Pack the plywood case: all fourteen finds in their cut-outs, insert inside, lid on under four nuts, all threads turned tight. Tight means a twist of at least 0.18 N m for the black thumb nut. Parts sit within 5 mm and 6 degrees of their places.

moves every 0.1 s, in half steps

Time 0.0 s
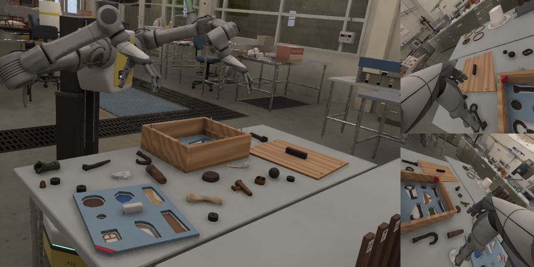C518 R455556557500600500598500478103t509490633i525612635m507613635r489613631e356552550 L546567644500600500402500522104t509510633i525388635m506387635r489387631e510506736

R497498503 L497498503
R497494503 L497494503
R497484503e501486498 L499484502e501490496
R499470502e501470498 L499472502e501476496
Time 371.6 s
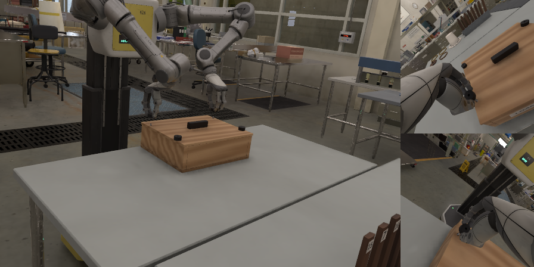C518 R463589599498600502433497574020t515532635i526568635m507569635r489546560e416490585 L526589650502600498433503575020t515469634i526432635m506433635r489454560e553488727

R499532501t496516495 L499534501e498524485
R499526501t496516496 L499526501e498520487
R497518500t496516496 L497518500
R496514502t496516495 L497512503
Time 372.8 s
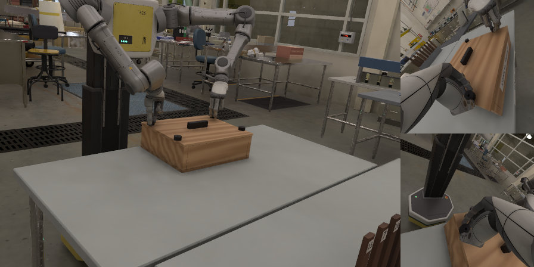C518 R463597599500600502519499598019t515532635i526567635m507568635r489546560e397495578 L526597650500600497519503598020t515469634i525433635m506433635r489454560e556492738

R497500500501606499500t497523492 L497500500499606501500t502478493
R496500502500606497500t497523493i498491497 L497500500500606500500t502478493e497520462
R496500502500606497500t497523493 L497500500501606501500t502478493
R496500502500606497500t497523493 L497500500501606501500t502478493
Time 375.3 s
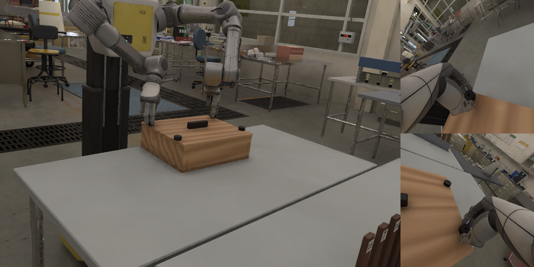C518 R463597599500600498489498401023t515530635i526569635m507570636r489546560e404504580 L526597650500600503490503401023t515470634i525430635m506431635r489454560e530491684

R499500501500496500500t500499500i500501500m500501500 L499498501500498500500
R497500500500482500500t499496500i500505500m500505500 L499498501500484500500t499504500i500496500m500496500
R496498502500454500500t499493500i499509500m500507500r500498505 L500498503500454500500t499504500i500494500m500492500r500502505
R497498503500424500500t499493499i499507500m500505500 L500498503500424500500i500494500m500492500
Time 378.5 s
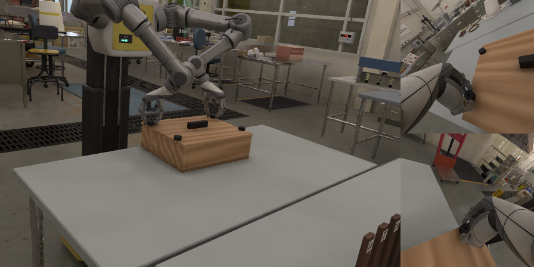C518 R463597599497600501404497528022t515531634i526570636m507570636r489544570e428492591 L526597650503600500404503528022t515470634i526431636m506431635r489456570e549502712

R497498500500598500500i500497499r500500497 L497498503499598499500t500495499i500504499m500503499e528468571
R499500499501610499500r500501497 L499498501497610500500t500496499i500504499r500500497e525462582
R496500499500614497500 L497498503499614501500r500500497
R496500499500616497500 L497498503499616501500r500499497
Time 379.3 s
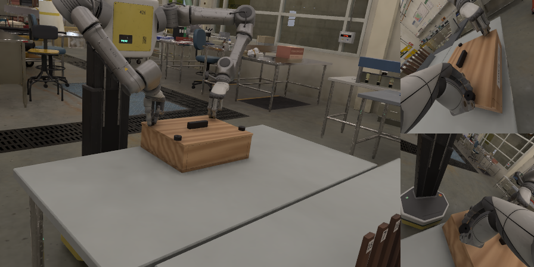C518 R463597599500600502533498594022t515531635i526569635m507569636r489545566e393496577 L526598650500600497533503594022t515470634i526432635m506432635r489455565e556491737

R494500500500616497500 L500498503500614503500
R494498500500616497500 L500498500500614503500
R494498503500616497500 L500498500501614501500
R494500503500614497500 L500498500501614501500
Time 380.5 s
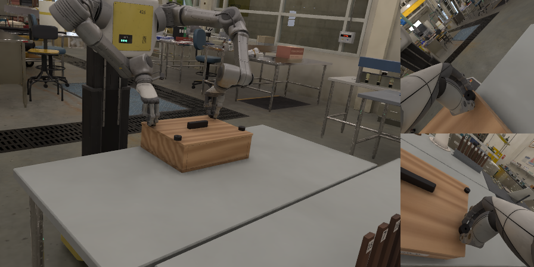C518 R463598599502600499531498405022t515531635i526569635m507569636r489545566e391502576 L526598650498600503531503405022t515470634i526432636m506432635r489455565e536496690

R499498504497596503500i499499500m499497499r500500499 L497498500500596497500e464486456
R499498504497570503500 L497498500500570497500
R499498504497536503500 L497498500499534499500
L497498500500510500500
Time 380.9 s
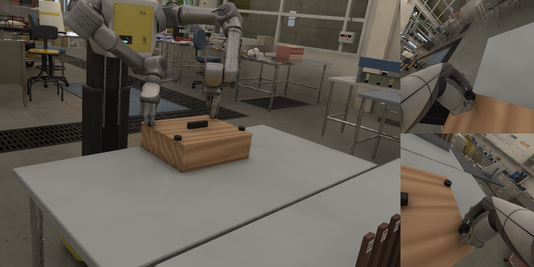C518 R463598599500600498490498401022t515531635i526570636m506568636r489545565e402508579 L526598650500600503490503401022t515470634i526432636m506432635r489455565e531492685

hold
L497498500
Rt500503499i500499499m500498499 Lt500497500i500502500m500501500
Rt500501500i500499500m500499500 L497496500t500499500i500501500m500501500
R499496501t500499500i500501500m500501500 Lt500501500i500499500m500499500
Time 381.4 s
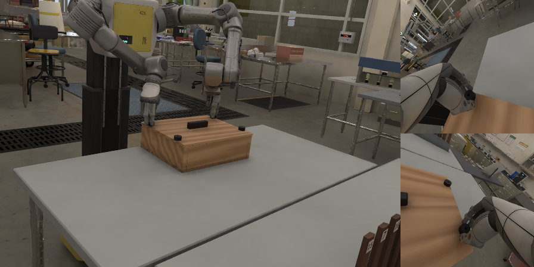C518 R463598599499600497489497401023t515530635i526570636m506569636r489545565e402508579 L526597650500600503490503401023t515470634i526431636m506431636r489455565e531492684

hold
R499498501500498500500t500499500i500502500m500501500 L499498501499498499500t500502500m500499500
Rt500499500m500502500 Li500499500m500499500
R497498503500484500500t499495500i500505500m500505500 L497498503500484500500t499505500i500496500m500496500
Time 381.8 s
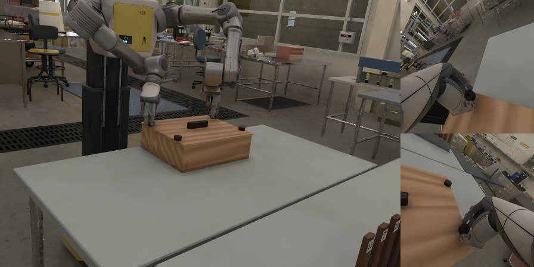C518 R463597599499600498491498400026t515529635i526572636m506571636r489545565e402508579 L526597650500600503492503400026t515472634i526429636m507429636r489455565e531492685

R499498501500454500500i500505500m500507500r500499503e471480490 L499498501500456500500i499493499m500494499r500501503
R499498501501424499500r500499504e451468485 L500498503500424500500t500502500i499495499r500501504
R499498501501402499500t500499499m500502499r500499505 L502498504500402500500r500501505
R497500503501390499500e413460480 L500500506500390500500
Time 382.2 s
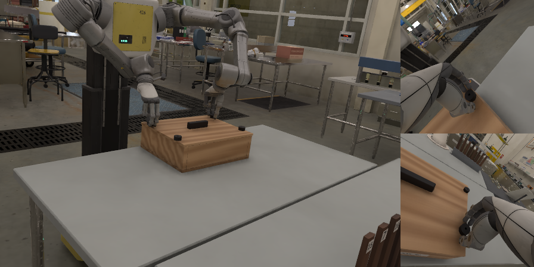C518 R463598599500600498547498412035t514525634i526577636m506577636r489543570e393503577 L526597650499600503547503412035t514475634i525423635m507424635r489456570e536497690

R496498502501386499500i500499500 L502498504499386501500
R496496502501384499500r500500501e412460493 L503498506499386501500i500501500
R497496500501386499500e428462496 L502498504499386501500
R497498500501386499500 L500498506499386501500
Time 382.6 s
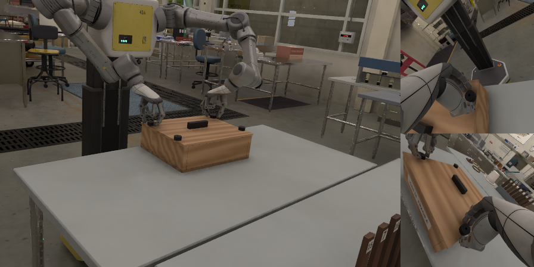C518 R463597599502600498597498475035t514525634i526576636m506576635r489543571e376494575 L526597650498600502597503475035t514475634i525424635m507423635r489457571e547500707

R499498499501384499500 L500500506499384501500
R499498499503384500500 L500498506497384500500
R499496499503386500500 L499498504497386500500
R499498499503386500500e551516500 L499496504497386500500
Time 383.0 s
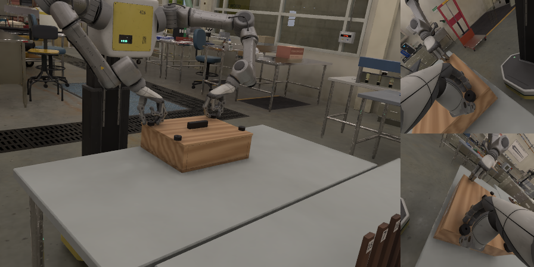C518 R463597599503600500584498554035t514525634i526576636m506576635r489543571e376490575 L526597650498600500584502555034t514475634i525424635m507423635r489457571e554498728

R499498499503386500500 L496498504497386500500
R499500499501386501500 L496498504497386500500
R501498499500386503500 L494498503497386500500
R503498500500384503500 L494496500497384500500
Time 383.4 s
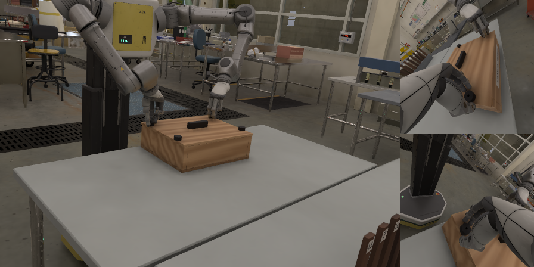C518 R462597599502600502526498596035t514525634i526576636m506576635r489543571e392494577 L526597650499600498526502597034t514475634i525424635m507423635r489457571e555490736

R501498501500384503500 L496496499496386499500e494502468
R503496503500384503500 L497498503500386497500e497540470
R502496504499386501500 L496500510503386497500
R502496504497386503500 L496500507503386497500e486540423
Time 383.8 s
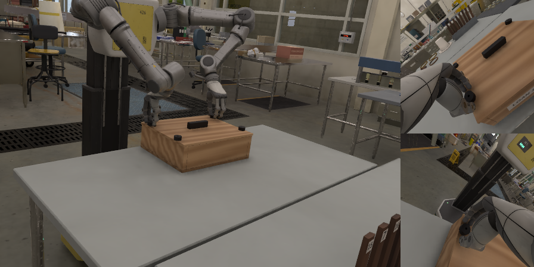C518 R463597599500600503438498579035t514525634i526576636m506576635r489543571e413496583 L526597650500600497438502578035t514475634i525424635m507423635r489457571e555494730

R500498503497386503500e584500544 L494498503501386496500e475536402
R501498501499392501500t500502500i500496499m500497500 L493498499501392496500t500497500i500502500m500502500
R499498501499404501500t501504501i500494500m500495500 L492498500503404497500t501495500i500504500m500504500e469536418
R499496504497428503500 L493498502503430497500
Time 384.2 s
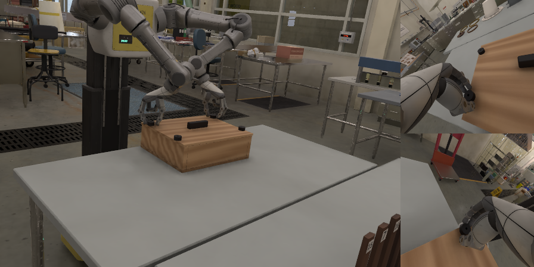C518 R463597599498600501402498517028t515527634i526571635m506573635r489543571e426493590 L526598650502600499401502516028t515471634i525427635m506426635r489457571e550501713

R499496504499464501500t501504500i500495500m500495500 L496496502503466497500t501496500i500504500m500504500
R500498503499488501500t501505500i500494500m500495500 L496496502501490499500t501496500i500504500m500504500
Rt501505500i500499500m500495500 L497496500501498499500i500504500m500504500
R499498501500514500500t500501500m501500500 L497498500501514499500t500501500i500499500m500504500
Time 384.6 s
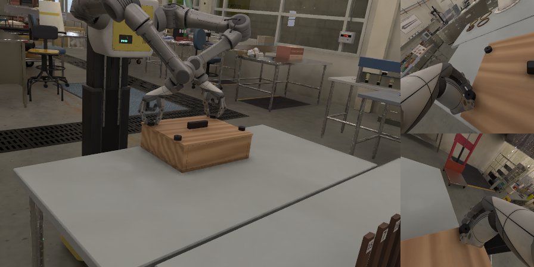C518 R463597599497600500400497508022t515531635i526569636m506570636r489543571e429491592 L526597650503600500400503508023t515469634i526430636m506430635r489457571e548503710

R499500501500546500500t500503499i499496499m500498499r500500499 L500498500500544500500t500498500i500501500m501500500e511486524
R497500500500576500500r500500497 L499498501500576500500t500495498i500502499m500500499r500500498
R497500500500598500500t500503499i499495499m500497499 L499498501499598501500r500500497e528468574
R497500500500610497500t500504499m500497499r500500497 L499498501499610501500t501494499i500502500m500501500e527466586
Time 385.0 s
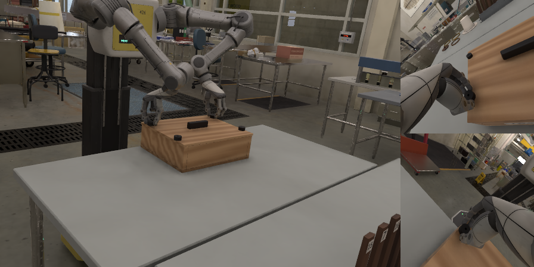C518 R463597599497600501421497561022t515531634i526568636m507570636r489543568e422496588 L526597650502600499420502560023t515469634i526430635m506430635r489456568e552498719

R499500499500614497500t500504499r500501497 L499498501497616500500r500499497e523466588
R496498499501616499500t500504499 L499496501497616500500
R496498499501616499500t500504499r500501498 L499498501499616501500r500499498
R496500499501614499500e396500468 L499498501500616503500
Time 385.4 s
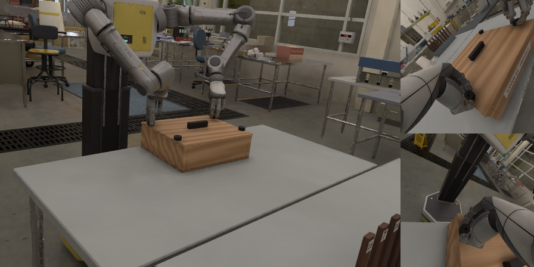C518 R463597599499600502482498598022t515531634i526568636m507569635r489545566e403498579 L526597650502600497481503598022t515469635i526431636m507431635r489455566e555492735

R496500499500614497500 L499498501500616503500
R496500499500616497500 L500498500500616503500
R494498500500616497500 L500498500500616503500
R494500500500614497500 L500498500500614503500e493532448
